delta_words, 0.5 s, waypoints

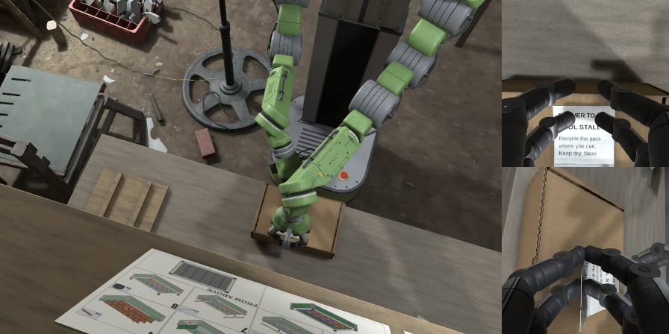R 125 1290 431, 34 68 -66, -12 -66 -74, 0, tips 19 -6 146, 18 5 147, -18 3 146, -18 -8 147. L 82 1293 324, -5 98 -17, -96 0 26, 19, tips 18 18 147, 18 -17 146, -18 -18 146, -18 18 147. Base. Camera 1400, -1 92 38, 100 2 0

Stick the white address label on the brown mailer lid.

R right 0t500511494i500482491m500485492r500517492 L right 5 down 23 away 11 tipaway 2 open 1t500500500i500500500m500500500r500500499 B500500500
